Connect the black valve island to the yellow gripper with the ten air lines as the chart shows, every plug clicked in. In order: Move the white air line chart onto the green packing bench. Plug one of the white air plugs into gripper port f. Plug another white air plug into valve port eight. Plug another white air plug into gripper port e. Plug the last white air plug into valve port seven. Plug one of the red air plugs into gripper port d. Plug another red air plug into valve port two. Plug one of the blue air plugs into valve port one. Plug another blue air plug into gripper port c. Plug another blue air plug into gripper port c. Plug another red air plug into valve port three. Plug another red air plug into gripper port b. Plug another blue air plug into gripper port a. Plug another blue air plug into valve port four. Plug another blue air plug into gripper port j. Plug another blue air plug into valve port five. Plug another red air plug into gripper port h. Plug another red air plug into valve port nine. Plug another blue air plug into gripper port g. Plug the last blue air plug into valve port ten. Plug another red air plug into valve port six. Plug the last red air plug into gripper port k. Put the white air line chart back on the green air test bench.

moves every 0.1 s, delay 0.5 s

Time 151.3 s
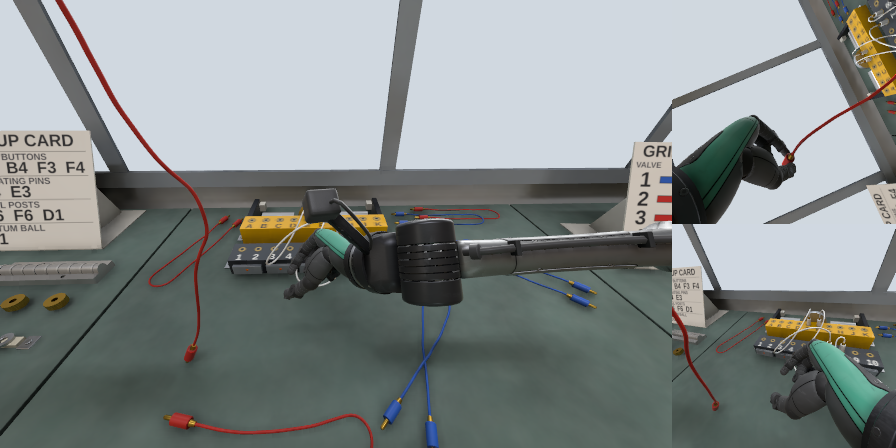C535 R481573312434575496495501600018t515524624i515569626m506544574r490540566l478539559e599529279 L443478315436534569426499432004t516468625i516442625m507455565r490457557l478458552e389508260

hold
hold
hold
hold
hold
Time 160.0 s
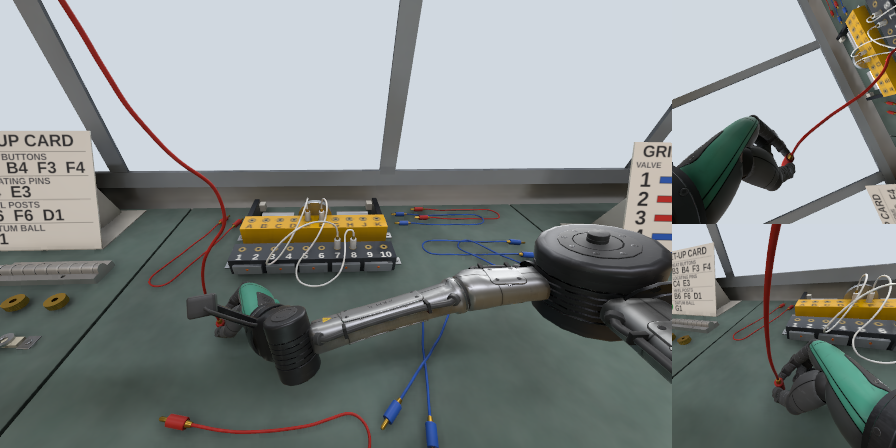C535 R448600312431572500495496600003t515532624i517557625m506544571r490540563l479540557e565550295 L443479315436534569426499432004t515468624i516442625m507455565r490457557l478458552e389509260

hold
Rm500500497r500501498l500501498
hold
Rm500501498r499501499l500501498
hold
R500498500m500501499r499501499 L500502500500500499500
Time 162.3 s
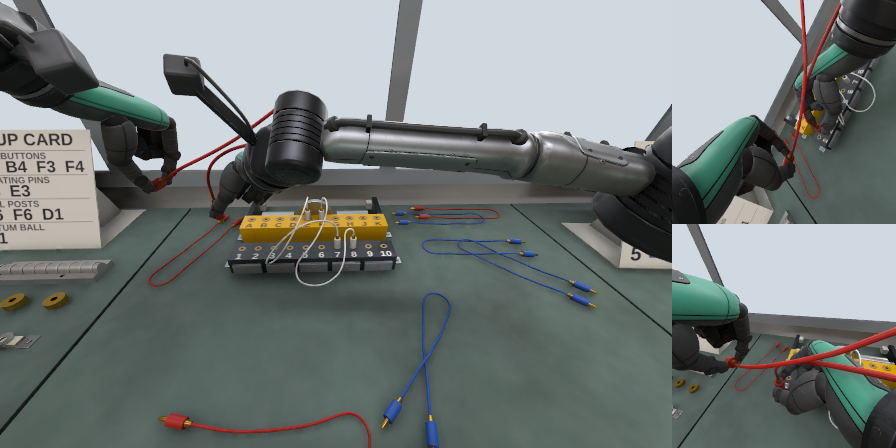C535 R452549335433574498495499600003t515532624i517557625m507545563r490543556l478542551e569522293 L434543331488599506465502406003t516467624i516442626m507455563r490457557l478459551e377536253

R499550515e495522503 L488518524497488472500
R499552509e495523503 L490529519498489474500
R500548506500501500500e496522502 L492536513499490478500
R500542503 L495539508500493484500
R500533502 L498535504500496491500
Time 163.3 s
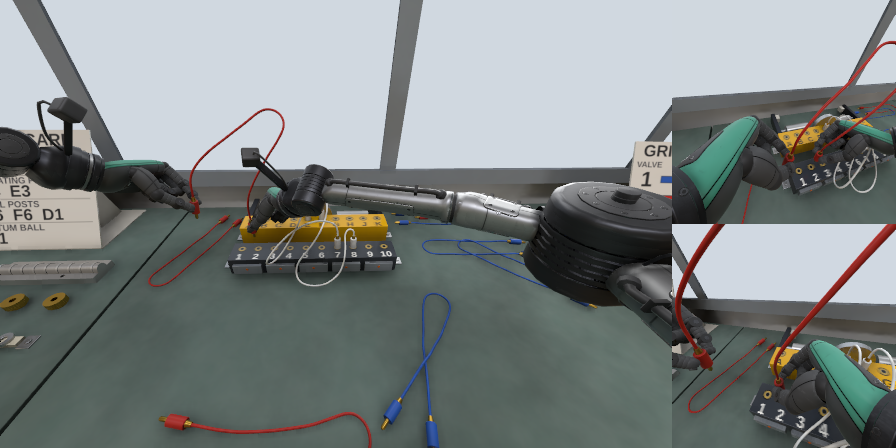C535 R452583358434575496495501600003t516532624i517557625m507545563r490543556l478542551e561540296 L427567353569573501503499400003t515467624i516442626m507455563r490457556l478459551e376549247

Lr500500501
hold
hold
hold
hold
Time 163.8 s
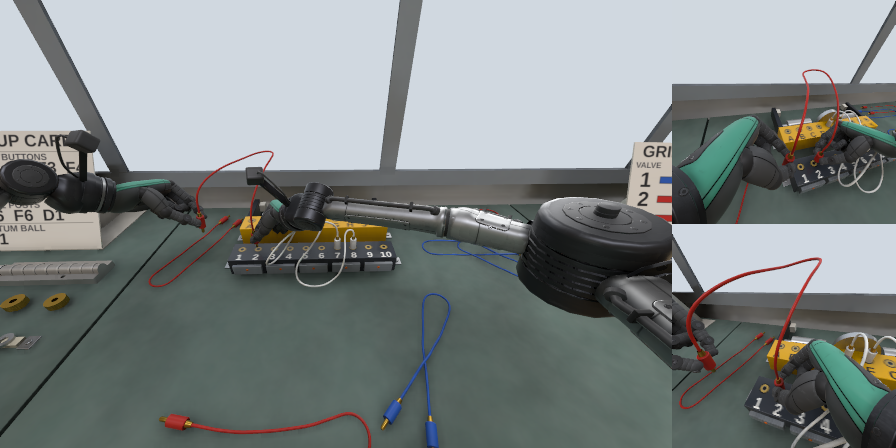C535 R452587359434575496495501600003t516532624i517557625m507545563r490543556l478542551e561542296 L427572354570572502504500400004t515467624i516442626m507455563r490457556l478459551e375550247

hold
hold
hold
hold
hold
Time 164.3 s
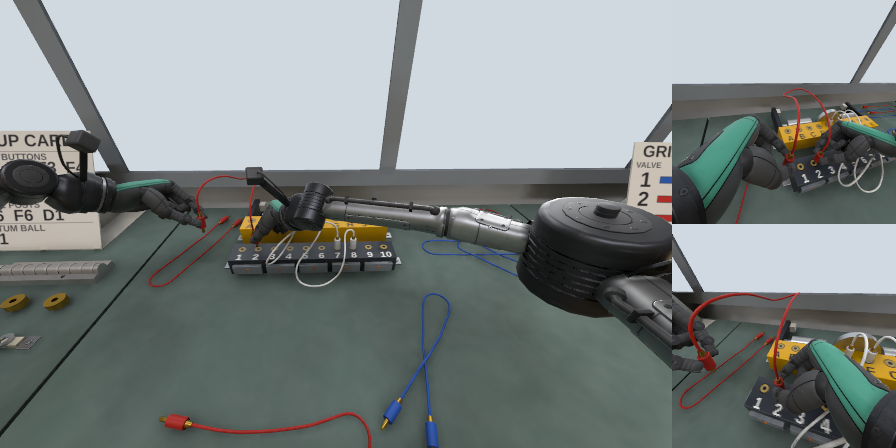C535 R452587358434575496496501600003t516532624i517557625m507545563r490543556l478542551e561542296 L427572354570572502503500400004t515467624i516442626m507455564r490457557l478459552e375550246

R500501501
R500503502
R500505501
R501506500
R501506500
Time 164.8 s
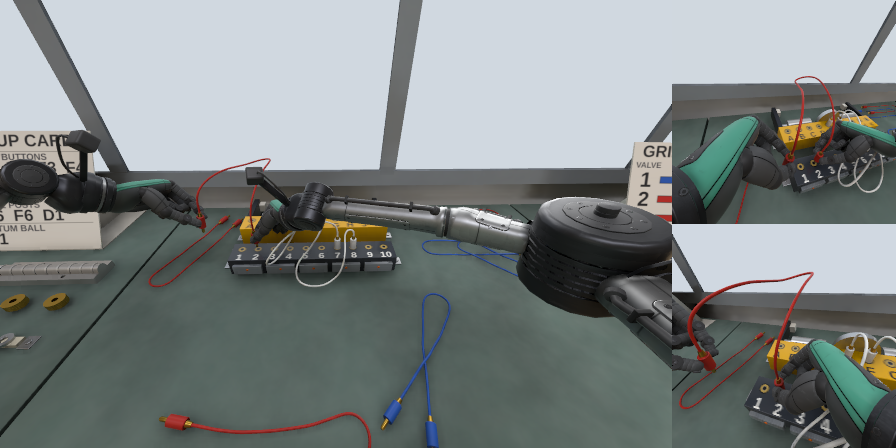C535 R452587358434575496495501600003t516532624i517557625m507545563r490543556l478542551e561542296 L427572354570572502503500400004t515467624i516442626m507455564r490457557l478459552e375550246

R500505500
hold
hold
hold
hold
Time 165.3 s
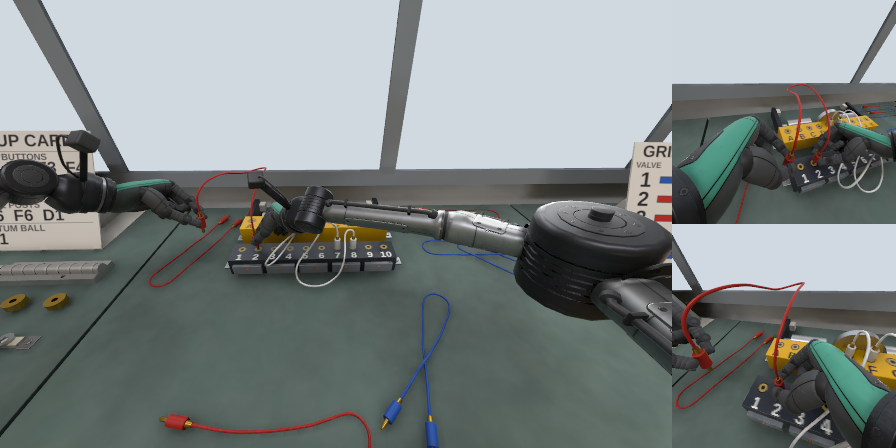C535 R452589359434575496495501600003t516532624i517557625m507545563r490543556l478542551e560543296 L427572354570572502503500400004t515467624i516442626m507455564r490457557l478459552e375550246

hold
hold
R500504500t501520493i502481492
R501508500t503530487i505471485r500500501l500500501
R501511499t503535484i507467482
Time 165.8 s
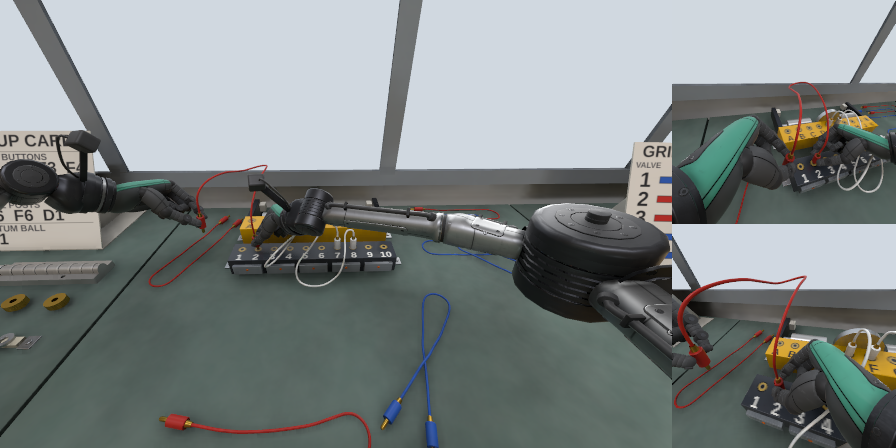C535 R452590359434575496496501600003t517532624i517557625m507545563r490543556l478542551e560544296 L427572354570572502503500400004t516467624i516442626m507455564r490457557l478459552e375550246

R501512500r500501500
R501513499l500500499e499503500
R501514500i507466481
hold
R500510501
R501509500
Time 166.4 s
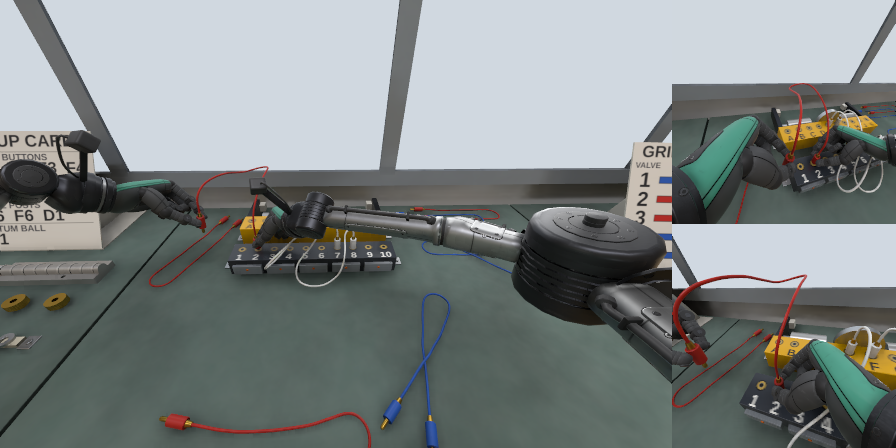C535 R452592359433574497496500600002t518534624i516556625m507545563r490543557l478542552e560546296 L427572354570572502503500400004t516467624i516442626m507455564r490457557l478459552e375550247

R502509499 Lt499493498
R501509499t500534483
R500509498
R499509499
hold
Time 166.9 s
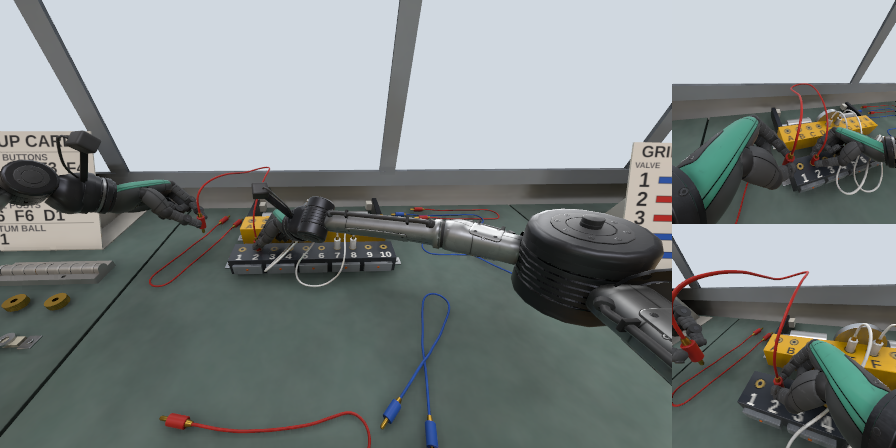C535 R452593360433574497495500600002t519533624i516556625m507545563r490543556l478542551e560546296 L427572354570572502503500400004t516467624i516442626m507455564r490457557l478459552e375550247

R499506500 L500500501
R500502500t499533484
hold
hold
Lt501493498
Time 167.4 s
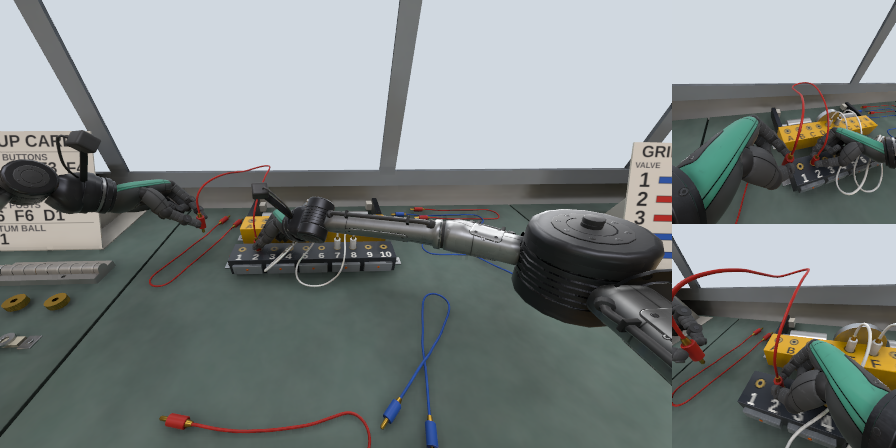C535 R452593360433574497496500600002t519534624i516556625m507545563r490543556l478542551e560546296 L427572354570572502503500400004t514467624i516442626m507455564r490457557l478459552e375550247

hold
Rt499526489i505473487
Rt499509497i501490497
Rt500499500i500501500
R500503500t500499500i500501500
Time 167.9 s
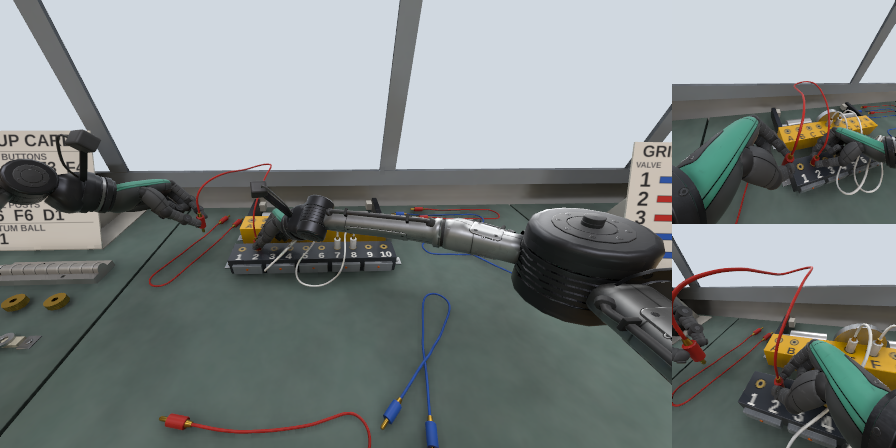C535 R452593359433574497496500600002t518533624i516556625m507545563r490543556l478542551e560545296 L427572354570572502503500400004t514467624i516442626m507455564r490457557l478459552e375550247

R500502500500500500500t500499500i500502500
Rt500498500i500502500
Rt499495500i499506500m500500502r500499501l500499501
Rt498493500i499508500m500501504r500500503
Rt498496500m500500505r500499504l501499504
Rt498499500m500498507r500496505
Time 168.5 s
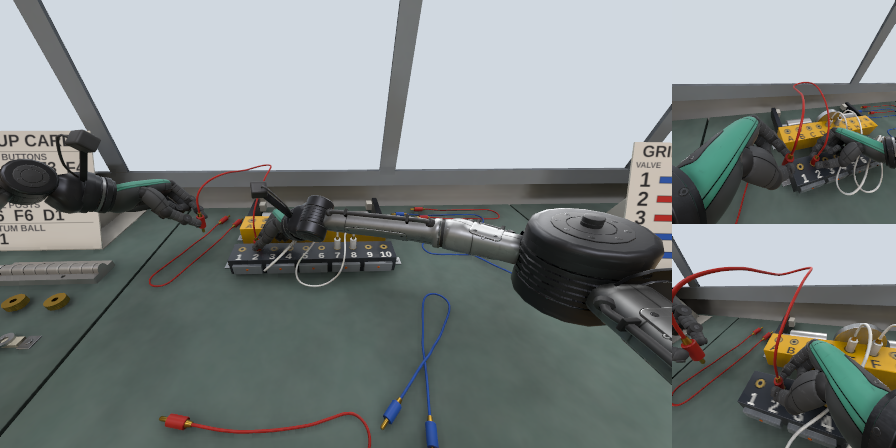C535 R452593359434575496496501600005t518531624i516558626m507545563r490543556l478542551e560546296 L427572354570572502503500400004t515467624i516442626m507455564r490457557l478459552e375550247

Rt499501500r500498506l501499506
Rm500499504
Rr500501503l501499504 L501500501
R500498499m500500502r500500502l500500502 L507499505
R501494499 L514499511501500499500t502493498i501508497
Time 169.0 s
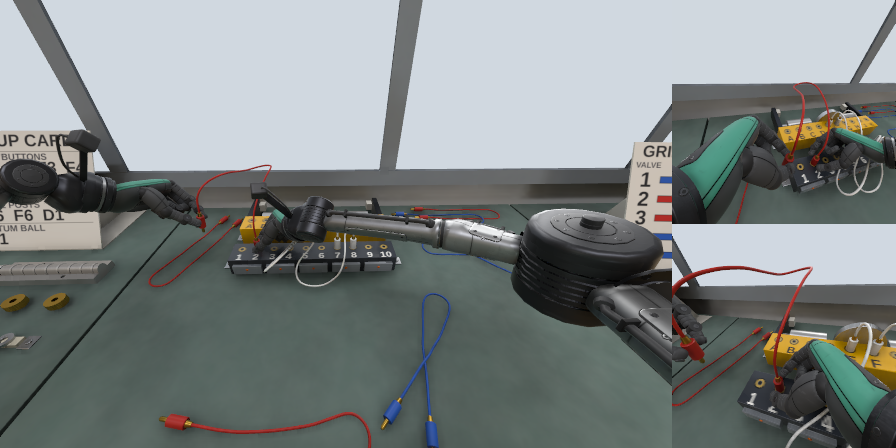C535 R452593359433575497496501600016t516525624i515566626m507546567r490543559l478540552e560546296 L427572354570572502503500400004t515467624i516442626m507455564r490457557l478459552e375550246

R503487500l500500501 L526498520501500498500
R506480501 L536496529501500497500
R513473502e513483499 L543496534502500497500t501492498
R521469504 L546497536502499497500t501490497i502510497r500500499
R528468507 L547500537502499497500t501489497i502511496m500500499
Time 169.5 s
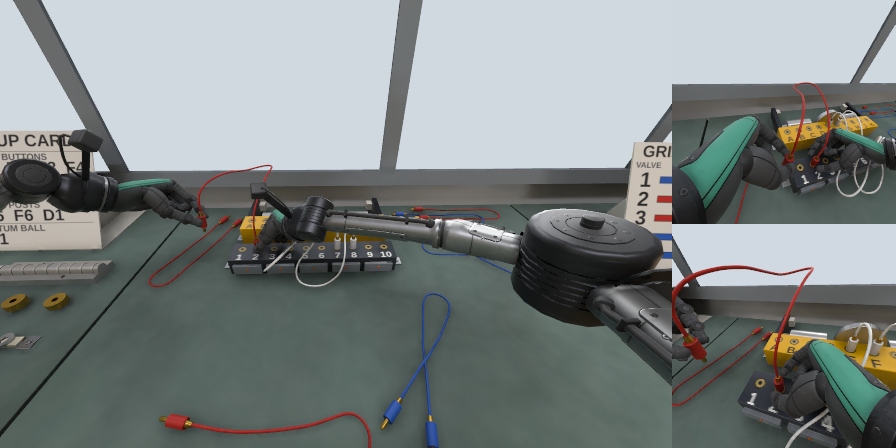C535 R452593359433575497496501600014t515526624i515567626m507543573r490541566l478539559e560545296 L429572355570572502503500400004t515467624i516442626m507455564r490457557l478459552e377551249

R534470511500500501500 L546503536502499496500t501487496i502513495l500500499
R539478514 L541511533502499497500t501486496i502514495e534504529
R541485515499499502500 L535519528502499498500t502484495i503515494e531505523
R542493516 L523524519502499498500
R539497516500500501500e520501492 L513526511
